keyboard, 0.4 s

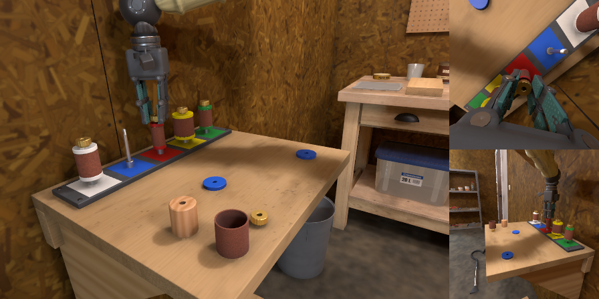R -173 171 671, -1 100 0, -100 -1 8, 25. Base. Camera 1165, -2 37 93, 100 4 0

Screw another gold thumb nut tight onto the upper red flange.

> a1 w1 e43 x8
